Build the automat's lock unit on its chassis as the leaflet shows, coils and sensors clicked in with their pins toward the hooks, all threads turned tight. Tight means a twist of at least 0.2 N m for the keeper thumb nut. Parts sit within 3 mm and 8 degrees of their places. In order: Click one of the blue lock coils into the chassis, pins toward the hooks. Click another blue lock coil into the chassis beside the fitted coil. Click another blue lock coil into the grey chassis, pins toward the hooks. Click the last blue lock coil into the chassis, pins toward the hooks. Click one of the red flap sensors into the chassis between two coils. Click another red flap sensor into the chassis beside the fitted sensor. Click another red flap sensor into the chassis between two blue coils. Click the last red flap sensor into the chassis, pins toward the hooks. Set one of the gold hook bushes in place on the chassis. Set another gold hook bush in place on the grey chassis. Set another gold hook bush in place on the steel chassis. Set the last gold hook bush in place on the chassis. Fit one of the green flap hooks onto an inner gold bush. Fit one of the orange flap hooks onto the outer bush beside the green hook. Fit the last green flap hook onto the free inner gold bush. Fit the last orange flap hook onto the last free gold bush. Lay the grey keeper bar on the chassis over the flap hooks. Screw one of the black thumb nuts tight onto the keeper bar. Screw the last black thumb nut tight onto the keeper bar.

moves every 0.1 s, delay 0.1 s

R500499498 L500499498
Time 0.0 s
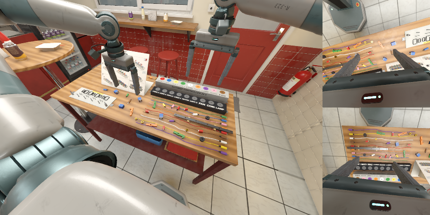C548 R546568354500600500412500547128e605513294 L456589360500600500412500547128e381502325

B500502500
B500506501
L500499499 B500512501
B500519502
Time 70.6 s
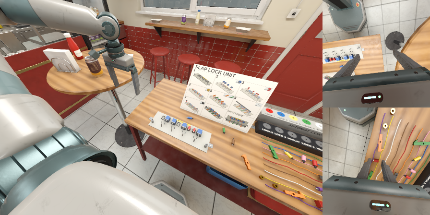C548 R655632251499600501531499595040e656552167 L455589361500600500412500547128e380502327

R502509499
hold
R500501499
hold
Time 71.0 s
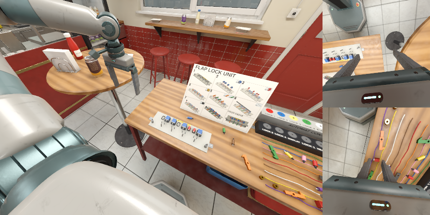C548 R656635251500600500531500595040e656552167 L455589361500600500412500547128e380502326

hold
hold
R499499500
R498499501
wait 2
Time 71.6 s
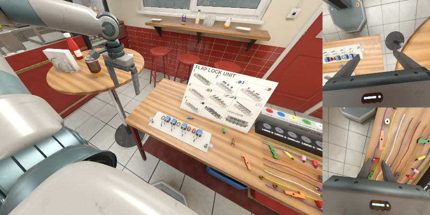C548 R656635251500600501531499595040e657552167 L455589361500600500412500547128e380502326

hold
hold
R499506500
R499513501500501500500
R499517501
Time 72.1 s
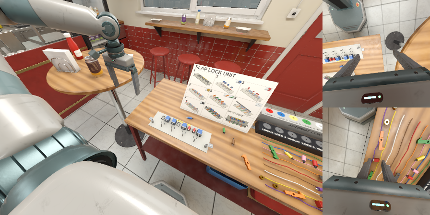C548 R656636252500600501531499595040e657552168 L455589361500600500412500547128e380502326

R499517500
R499512499
R499508499
hold
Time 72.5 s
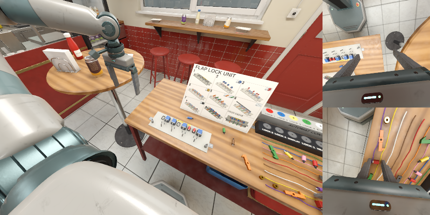C548 R656641252500600500532500595040e657552169 L455589361500600500412500547128e380502326

hold
hold
R499499499500500500460
hold
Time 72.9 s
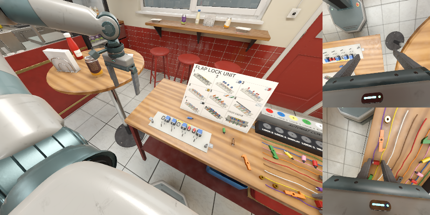C548 R656641252500600500532500595034e657552169 L455589361500600500412500547128e380502326

hold
hold
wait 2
R500488500
R498476501
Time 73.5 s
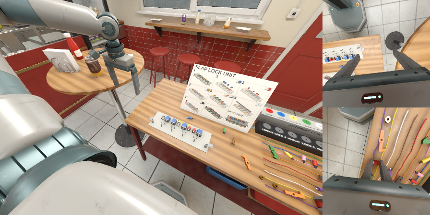C548 R656641252500600500532500595025e657552169 L455589361500600500412500547128e380502326

R487463509500501500500
R472458518
R454466532499502500500
R441479542499502500500e517478557
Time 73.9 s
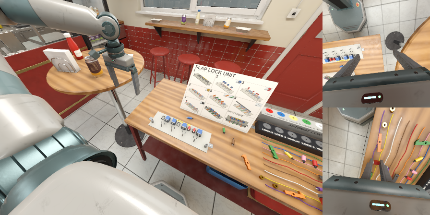C548 R649629257500600501533499594025e658550173 L455589361500600500412500547128e380502327

R431491548500502500500e517475572
R428497550500502501500e514475582
R426498551501502501500e509477589
R426499551501503501500e503480596
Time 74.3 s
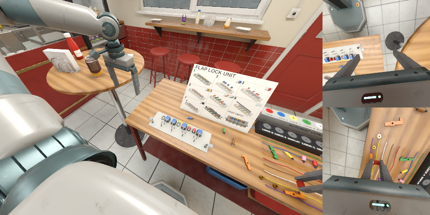C548 R630627270501600500535500594025e663542197 L455589361500600500412500547128e380501326

R426499551e496483600
R426500552501503501500e488486603
R426500552e480490603
R425499552500503501500e473492602
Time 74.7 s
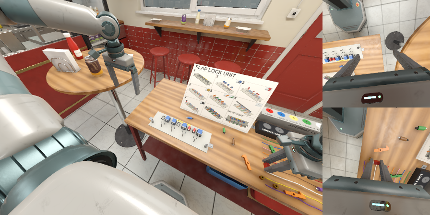C548 R607627286501600500538500593025e660536229 L455589361500600500412500547128e380501326

R426499551e466494598
R426499551501503501500e458495594
R426499551e453497588
R426499551501503501500e449499582
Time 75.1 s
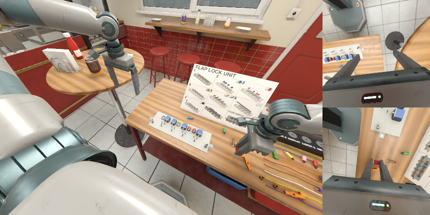C548 R581627304501600499541500591025e648534260 L455589361500600500412500547128e380501326

R426499551e444502577
R427499551501503501500e441505571
R427499551e438505565
R428499551501503500500e435507560
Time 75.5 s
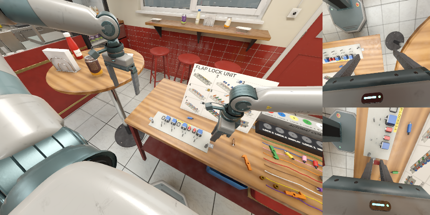C548 R561627318500600499543501590025e630534283 L455589361500600500412500547128e381501325

R428500551e431506555
R429502549501502500500
R437510544501502501500
R449519536
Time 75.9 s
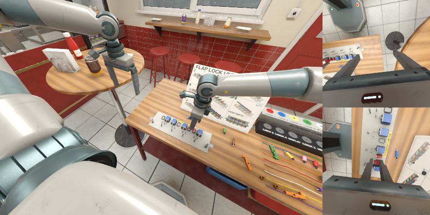C548 R538627334501600499545501589025e608537299 L456589361500600500412500547128e381501325

R467523523
R484522512
R495517504
R500511500
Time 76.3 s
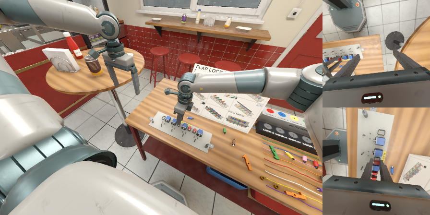C548 R527635342500600499546501589025e599543304 L456588360500600500412500547128e381501325

R501506499501500500500
hold
hold
hold
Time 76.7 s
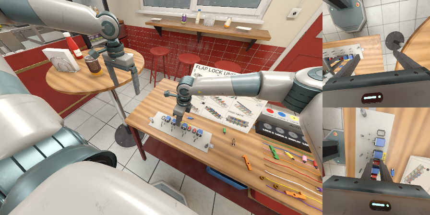C548 R527637342500600500546500589025e599544304 L456588360500600500412500547128e381501325

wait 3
R501499498
hold
hold
R501499498
hold
hold
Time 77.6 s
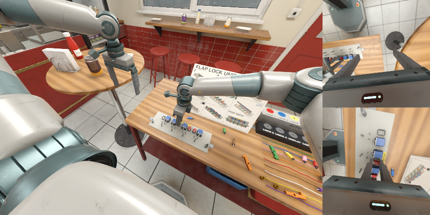C548 R527637342500600500546500589025e599544304 L456588360500600500412500547128e381501325

R500500499
R500501499
R499503499
R500505499
R500506499
R500506499
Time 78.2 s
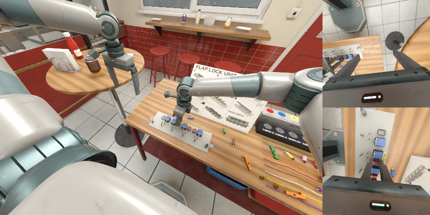C548 R527638342500600500546500589025e599545304 L456588360500600500412500547128e381501325

R500508499
R500510499
R500513499
R501516499
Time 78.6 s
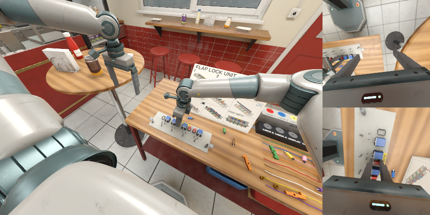C548 R527639342500600501546499589025e599546305 L456588361500600500412500547128e381501326

hold
R500516499
hold
hold
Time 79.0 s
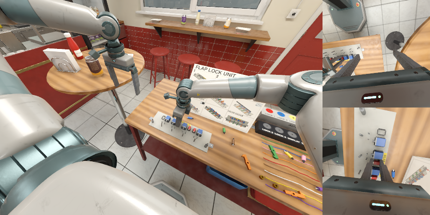C548 R527640343500600501546499589025e599546306 L456589361500600500412500547128e381501327

hold
R501506499
R501500499500500500510
R501499499500500500508
hold
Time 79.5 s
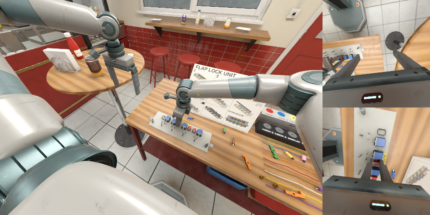C548 R527641342500600500546500589034e599547305 L456589361500600500412500547128e381501326

hold
hold
hold
hold
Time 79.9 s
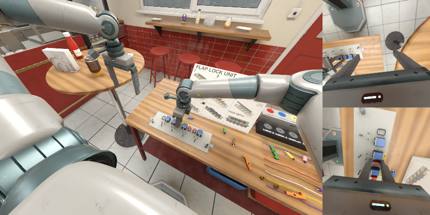C548 R527640342500600500546499589033e599546305 L456588360500600500412500547128e381501325

R500499499
hold
hold
hold
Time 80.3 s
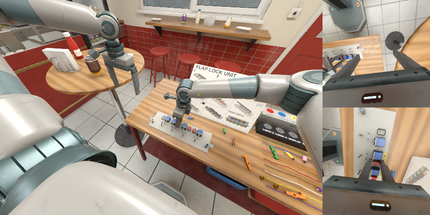C548 R527640342500600500546500589033e599546305 L456588360500600500412500547128e381501325

R500489499500500500507
R504479498
R519470492501503500500
R538468485502506500500e535474480
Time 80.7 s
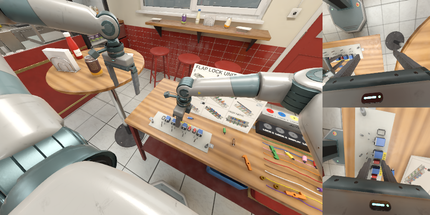C548 R530634341500600501548499588040e601543303 L456589360500600500412500547128e381501325

R558476477503509500500e551475469
R571485472503511500500e561481460
R578494469503512500500
R580497469503513500500
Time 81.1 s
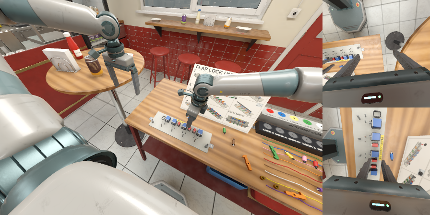C548 R551629333500600505558496582040e619536292 L456588361500600500412500547128e381501325

R580498469503513499500
R580499469503513499500
R580499468502513500500e555498436
R581499468502513500500
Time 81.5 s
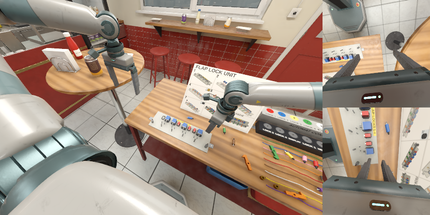C548 R573629326501600508567493574040e638535274 L456588361500600500412500547128e380501325

R581499468503513500500
R581499469503513500500
R581499468503513500500e537505425
R581499469503513500500e532505424
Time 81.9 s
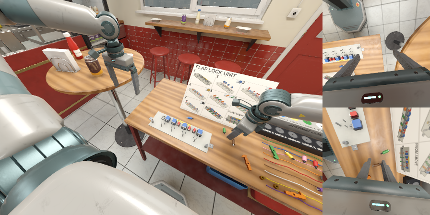C548 R602629315502599511578492562040e653536250 L455589361500600500412500547128e380502326

R580499468503513500500e526505425
R580499468503513500500e521507426
R580499469504513500500e516510428
R581499469504513500500e512510429
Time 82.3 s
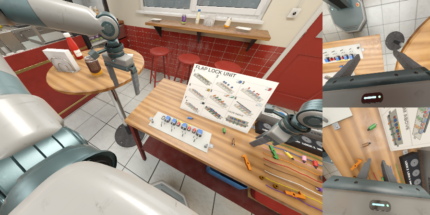C548 R624628307503599514585490551040e661538226 L455589361500600500412500547128e380502326

R581499469504512501500
R581499469503512501500
R580499469503513501500
R580499469503513501500
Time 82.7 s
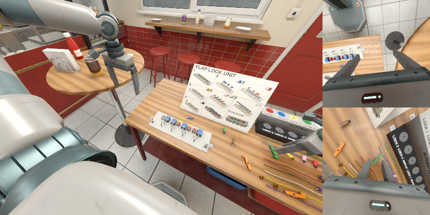C548 R650628299503598517592490539040e664542206 L455588361500600500412500547128e380502326

R580499468504513501500e498509459
R580499468504513501500e497507465
R580499469504513501500e497506472
R579500470504512501500e497507478
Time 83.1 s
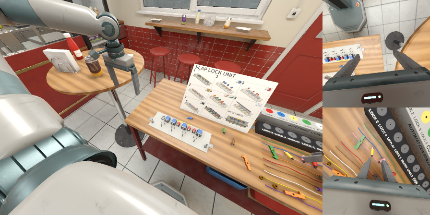C548 R679629288504598521597491523040e663545193 L455589361500600500412500547128e380502326

R572503474503511501500e498506487
R561507479503509500500e499505494
R541512487502507500500
R522514494
